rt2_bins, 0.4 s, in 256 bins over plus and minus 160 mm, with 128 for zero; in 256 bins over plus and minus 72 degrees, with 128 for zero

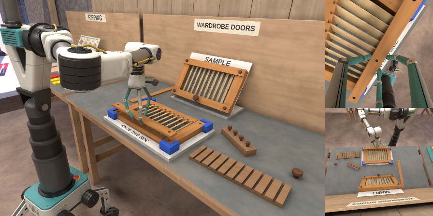R 208 -458 94, 0 0 -100, -97 25 0, 50, tips 0 -33 201, 26 16 201, -26 16 201. Base. Camera -488 -1012 549, 77 48 -42, 53 -85 0

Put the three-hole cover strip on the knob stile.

0 129 128 128 128 128 128 205 128 128 128 128 128 128 128 128 128 128 128 128
